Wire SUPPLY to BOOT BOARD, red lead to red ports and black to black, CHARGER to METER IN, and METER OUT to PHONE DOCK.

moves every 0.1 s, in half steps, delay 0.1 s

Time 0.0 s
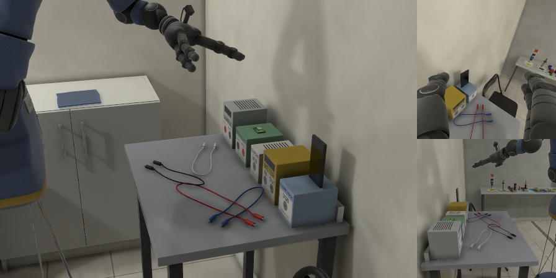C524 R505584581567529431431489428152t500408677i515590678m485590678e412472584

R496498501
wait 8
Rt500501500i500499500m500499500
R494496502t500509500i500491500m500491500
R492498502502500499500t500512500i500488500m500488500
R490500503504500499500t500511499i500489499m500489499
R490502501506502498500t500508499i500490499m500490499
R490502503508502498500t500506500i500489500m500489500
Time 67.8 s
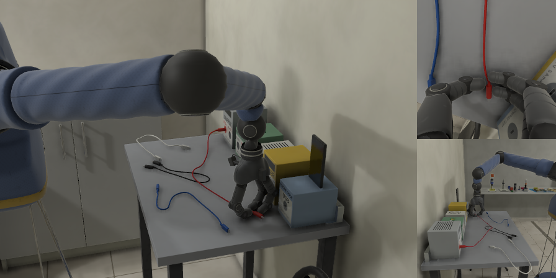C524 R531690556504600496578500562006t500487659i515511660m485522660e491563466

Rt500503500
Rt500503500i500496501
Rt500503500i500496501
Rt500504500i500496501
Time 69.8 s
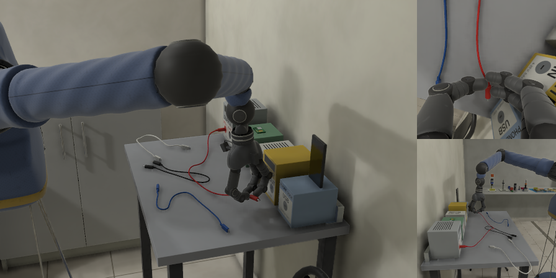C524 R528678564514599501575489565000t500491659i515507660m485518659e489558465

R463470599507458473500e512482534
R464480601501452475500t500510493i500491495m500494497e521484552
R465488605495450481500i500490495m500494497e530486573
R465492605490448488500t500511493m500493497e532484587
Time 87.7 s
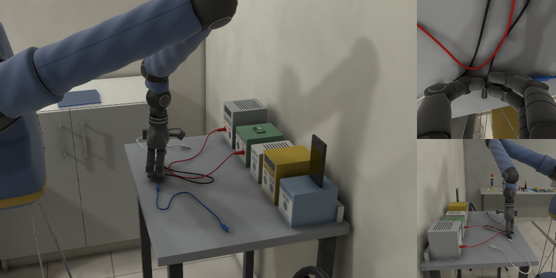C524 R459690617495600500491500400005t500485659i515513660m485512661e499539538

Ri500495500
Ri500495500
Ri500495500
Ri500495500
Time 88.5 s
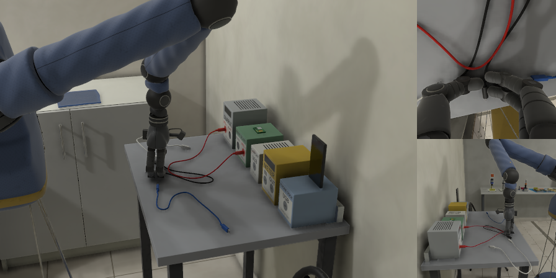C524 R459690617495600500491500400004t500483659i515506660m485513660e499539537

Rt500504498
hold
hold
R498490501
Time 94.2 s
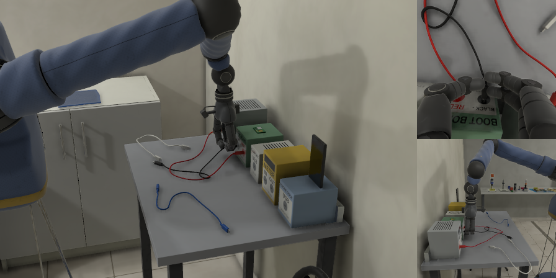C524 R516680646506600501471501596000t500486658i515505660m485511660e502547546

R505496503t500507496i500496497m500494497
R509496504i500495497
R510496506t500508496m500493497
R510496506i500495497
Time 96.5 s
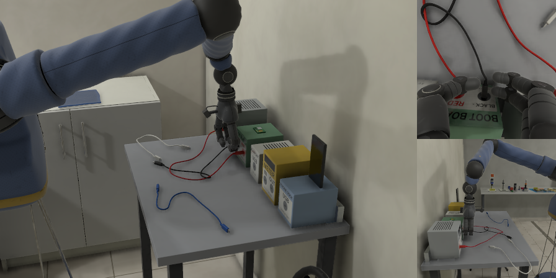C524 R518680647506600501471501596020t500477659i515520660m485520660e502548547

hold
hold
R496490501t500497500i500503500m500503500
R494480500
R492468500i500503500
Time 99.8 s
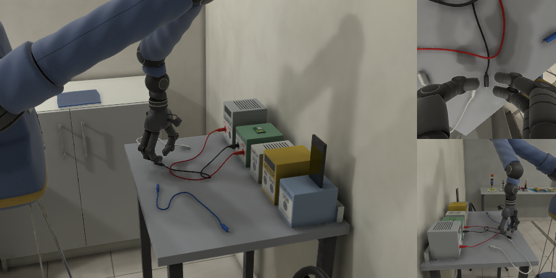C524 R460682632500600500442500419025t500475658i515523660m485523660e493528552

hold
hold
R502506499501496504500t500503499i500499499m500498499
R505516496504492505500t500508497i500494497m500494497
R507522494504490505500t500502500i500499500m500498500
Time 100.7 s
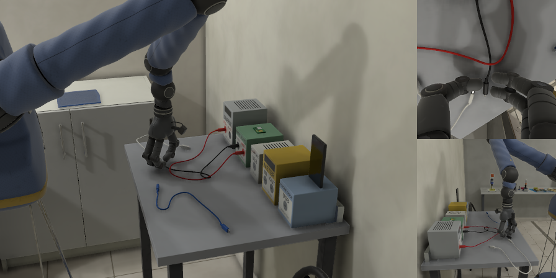C524 R462688631496600503448500415015t500481657i515518659m485519659e496533549

R498512501m500501501
hold
hold
Ri500501501
hold
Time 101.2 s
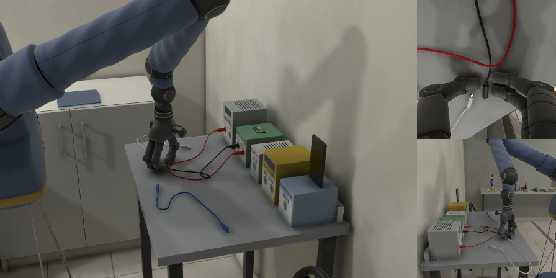C524 R462690631496600503448500415017t500479658i515519659m485519660e497536549

hold
R498502501
R498504501i500502502
hold
R498504501
Rt500499501
Ri500503503
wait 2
Rt500504501i500497502m500495500
Ri500496501
Rt500504500m500495500
Rt500504500i500496501m500495500
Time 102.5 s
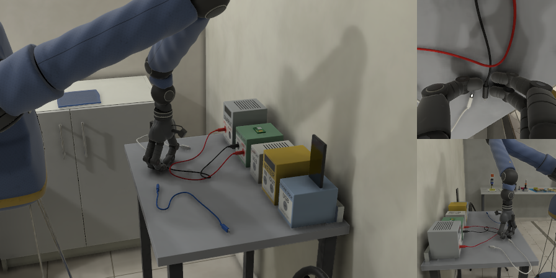C524 R462690631496600503448500415011t500482658i515517659m485515660e497536549

Ri500496501m500495500
Rt500503500m500499500
Rt500498500i500496501m500501500
Ri500496501
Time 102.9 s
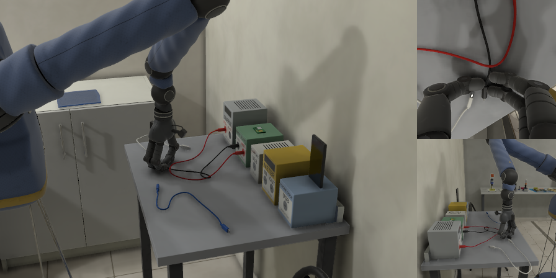C524 R462690631496600503448500415006t500485658i515514659m485513660e497536549

Ri500496501
Ri500496501
Ri500496501
Ri500496501
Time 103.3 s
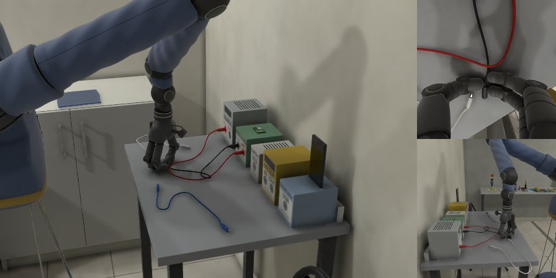C524 R462690631496600502448500415006t500483658i515511659m485513660e497536549

Ri500496501
Ri500496501
Ri500496501
Ri500496501
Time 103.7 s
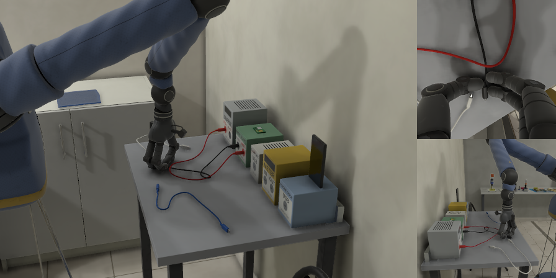C524 R462690631496600502448500415005t500483658i515508659m485513660e497536549

Rt500507497i500496498m500494497
Rt500514493i500492495m500489494
Rt500519489i500487492m500485491
Rm500485492
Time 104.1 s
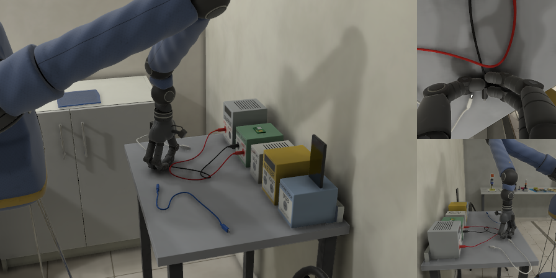C524 R462690631496600503448500415000t500486657i515506658m485511659e497536549

R498502501i500488494
hold
Rt500516490m500485493
hold
Ri500488494
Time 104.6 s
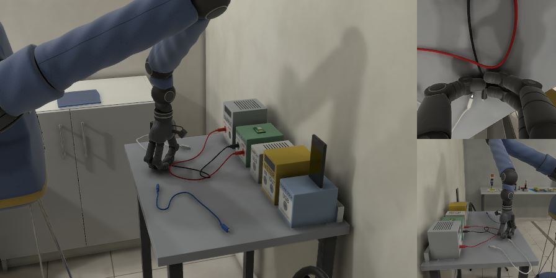C524 R462690631496600503448500415000t500487657i515504658m485511659e497536549

R498498501
R498490501
R497484490
R498484471t500515491i500490494m500486493
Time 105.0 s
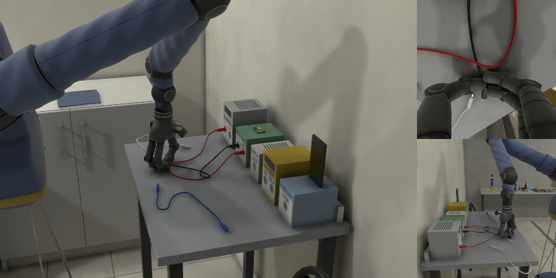C524 R462689631496600503448500415000t500487658i515503658m485510659e497536549

R500484446t500512494i500493496m500489495
R502482425499500498500t500508496i500495498m500492497e498484424
R510476408501502496500e492476403
R517466398502506493500t500509495m500491496e484472382
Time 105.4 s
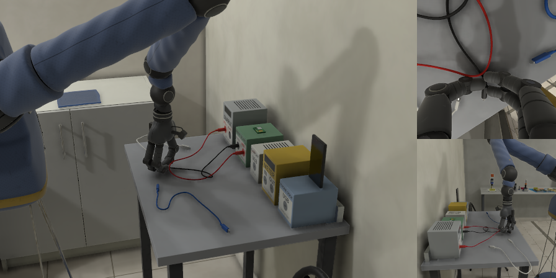C524 R463686618497600503448501415000t500487659i515504660m485511660e496533538

R525458404504518491500e478472375
R532454421506538490500e472474385
R536454444506554490500t500511494i500493496m500489495e483498395
R538458467506562492500t500513492i500491494m500488493e504542401
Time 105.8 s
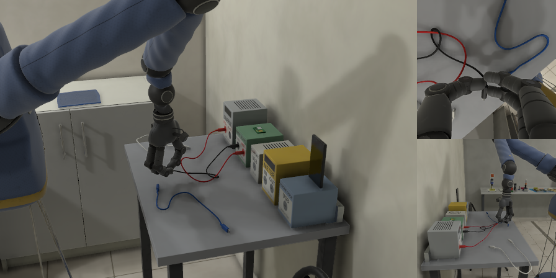C524 R470677599504600508432508427000t500487659i515504660m485511661e492526513

R539464485506566492500t500515491i500490494m500486493e512554424
R537468498507568494500t500516489i500488492m500485491e503526460
R534470511508568498500t500518488i500487492m500483491e496500487
R533470520510568499500t500519487i500487491m500483490e494492500
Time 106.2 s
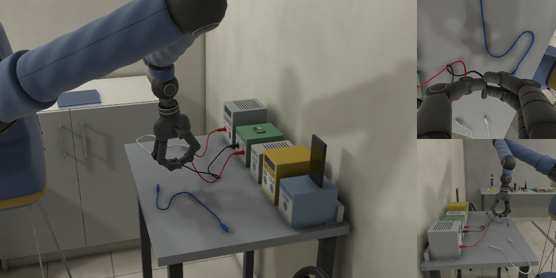C524 R478670596512599509407515468000t500487659i515503659m485511660e492533497

R532474526510568499500m500483490e500494506
R533478530509566502500i500486491e502498514
R535482536509566504500e506500521
R532484541509566504500e508502529
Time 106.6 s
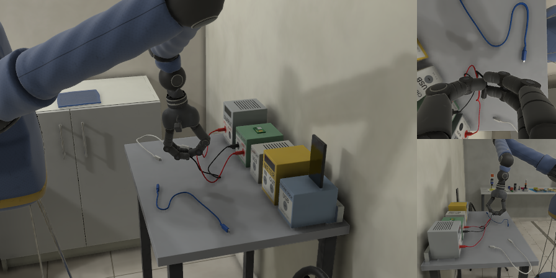C524 R486665601516598509402514517000t500488659i515503660m485510660e491530499

R530486550507566504500e513502538
R531488558508566506500e513508548
R533492566508566506500e515512556
R533498574506564507500e519516567
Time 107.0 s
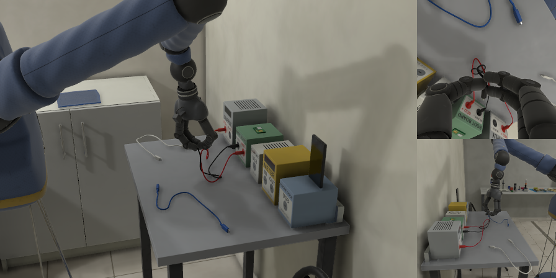C524 R493663612515599508422508562000t500488659i515503660m485510660e493530508

R532504585505560509500e520520580
R530510593503554510500
R528516600502546508500
R525524607502538506500
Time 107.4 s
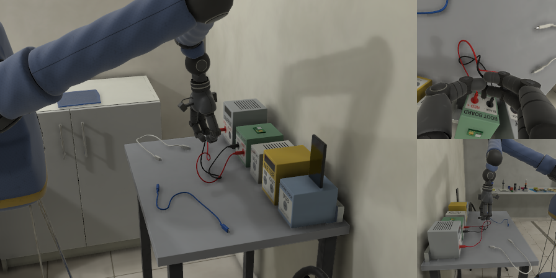C524 R500665631511599504454501589000t500488659i515503660m485510660e497534525

R520532609499526504500e513540613
R514538610499514504500e507540614
R508538604e502540603
R504538588500500500500e501540587
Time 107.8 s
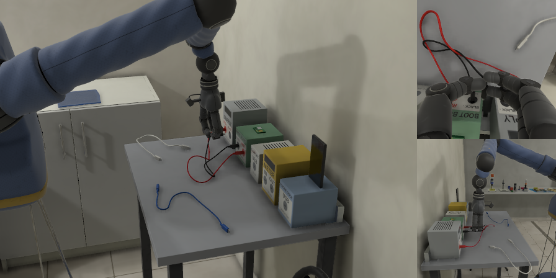C524 R504672654506600501470501595000t500488659i515503660m485510660e499541549

R502532568e500534566
R501522548e500526544
R499512527e501520525
R499504511t500516489i500489492m500485492e501510510
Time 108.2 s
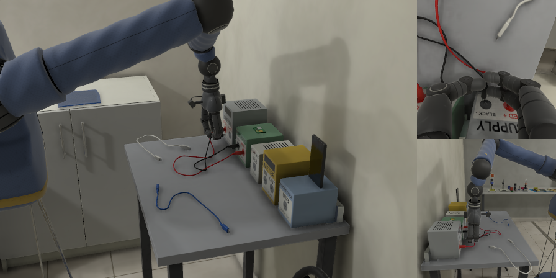C524 R505679667506600501470501595000t500488659i515503660m485510660e499548565

R499500502502500499500t500513492i500491494m500488494e501504502
Rt500509495i500494497m500491496
hold
Ri500494496
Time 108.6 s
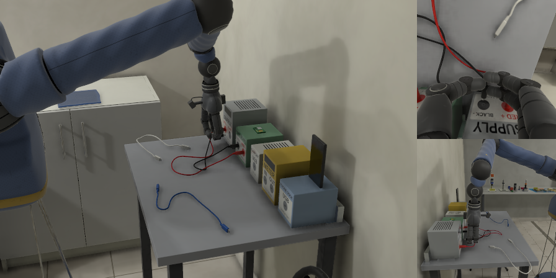C524 R505679667506600502470500595000t500487659i515503660m485511661e499548566

hold
hold
R503498503500498500500
R507500504500496500500
R510500506500496500500
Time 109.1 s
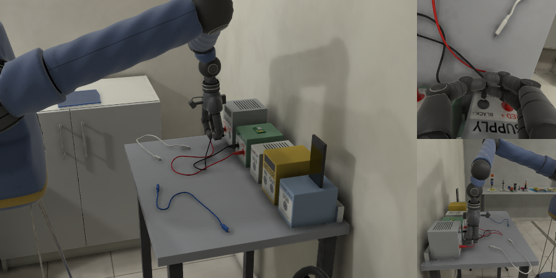C524 R506679668506600502469500595000t500487659i515503660m485511661e499548566

R507500504499496498500
R505498505
R505498503
R505498503
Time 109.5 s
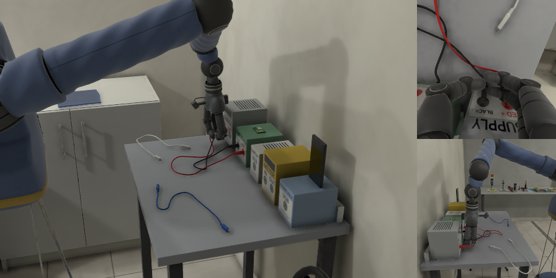C524 R508680668507600502467501594000t500487659i515503660m485511661e498549567

R507498502
R505496505
R505496505
hold
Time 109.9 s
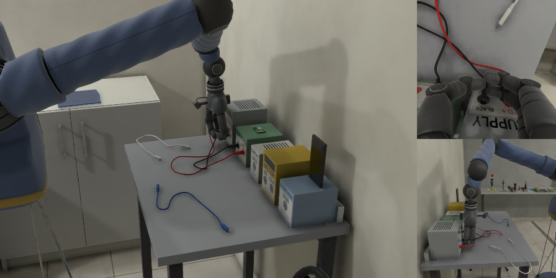C524 R509680669507600502467501594000t500487659i515503660m485511661e498549567

Rt500512493i500492495m500489494
Rt500514491i500491494m500487493
Rt500515490i500490493m500486492
Rt500517489i500488492m500484491
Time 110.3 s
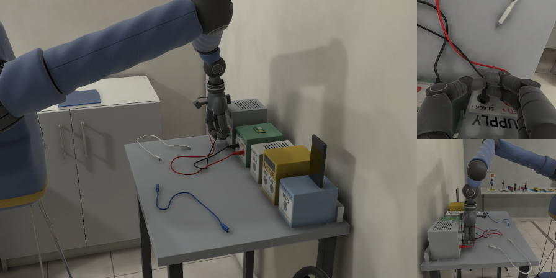C524 R510680669507600502467501594000t500487659i515503660m485511661e498549567

Rt500519487i500487491m500483490
Ri500486490m500482489
R504496501t500519486
R507496504
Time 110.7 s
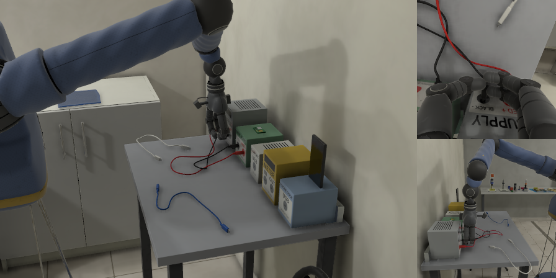C524 R510680669507600502467501594000t500488659i515503660m485510661e498549567

R509496504m500482490
R509496504
R509496504500500500500
R509496504
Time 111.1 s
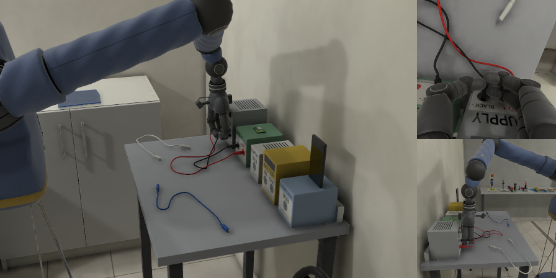C524 R511680669507600502467501594000t500488659i515503660m485510661e499550567

hold
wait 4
R507494502t500517488i500488492m500485491
R505494503t500507494i500499496m500495495
R502494501t500495499i500512499m500506498
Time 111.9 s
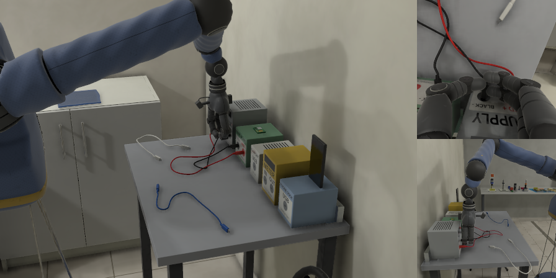C524 R511680669507600502467501594000t500488659i515503660m485510661e499550567

R501494502t500490501i500516501m500510500
R499494502t500490501i500516501m500510500
R494496500t500492500i500509501m500506501
Rt500498499i500503500
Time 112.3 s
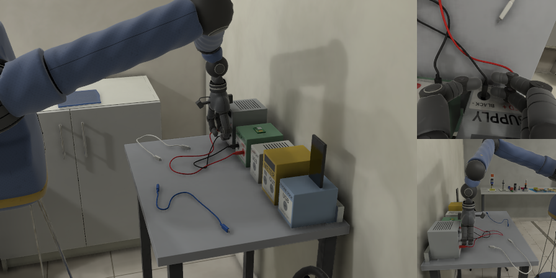C524 R512680669507600502467500594018t500478659i515519660m485519659e499550567

Rt500501499
Ri500499500
Rm500499500
R498496501t500497500i500503500m500503500
R496490501m500504500
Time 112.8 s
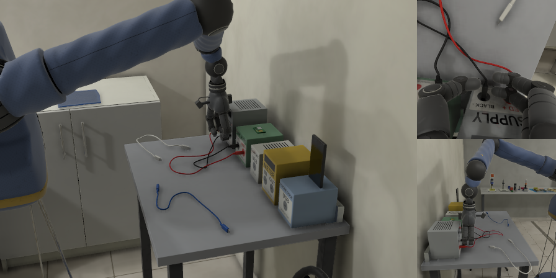C524 R511680669507600502467500594020t500478658i515520660m485520660e499549567

R494482500
R489472499m500501500
R485464498e494478493
R471466492503502497500e497478482
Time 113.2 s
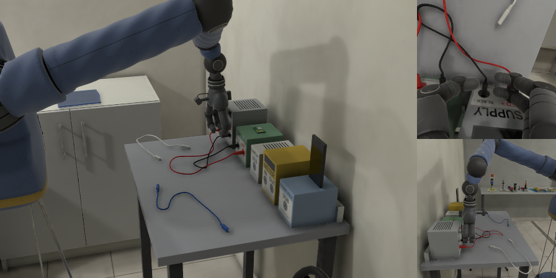C524 R510675669507600502467500594026t500475658i515523660m485524660e498548566

R454474484507504496500e503484466
R435484474513516494500e510496447
R423490469515530496500e514506444
R414496466516540498500e515514448
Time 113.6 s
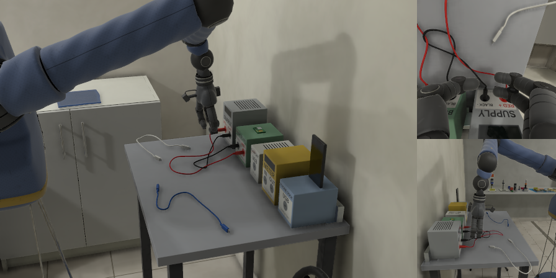C524 R499671665511599508475495597026t500475658i515524660m485524660e498543559

R412500468515546502500e515518456
R412506468512548507500e512520470
R414508468509550510500e510518483
R416510467503552512500e507518496
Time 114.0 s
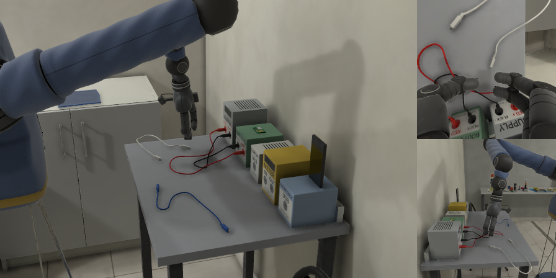C524 R481672658513598515508484598026t500475658i515524660m485524660e501545550

R418512467497552513500e508520506
R419518469494550516500e505522517
R421520470490548517500e504522524
R430522474488542516500
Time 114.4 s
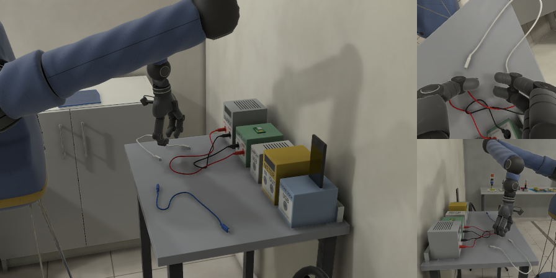C524 R464675650508599510545488588026t500475658i515524660m485524660e502548552

R442524477487534514500
R458526485490520509500
R475522492493508506500
R489512497
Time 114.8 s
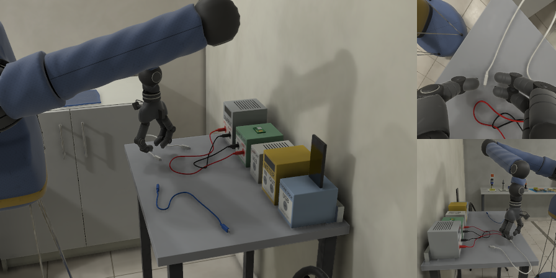C524 R454681645501600501563498577026t500475658i515524660m485524660e502554557

hold
hold
hold
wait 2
R503504510486502510500t500505500i500496500m500496500
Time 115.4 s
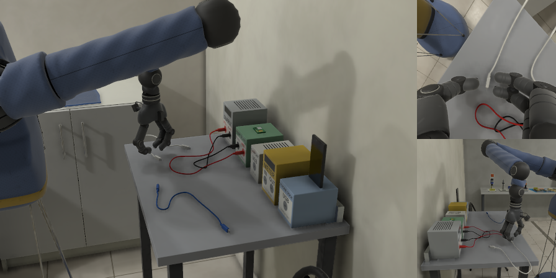C524 R453682645500600500563500577026t500475658i515524660m485524660e503555558

R509510516472504520500i500495500m500495500
R510514522468502526500t500505500i500495500m500495500e485506566
R509512518471502523500t500503500i500495500m500495500e473480574
R505510511481502514500t500502500i500496500m500496500e479480551
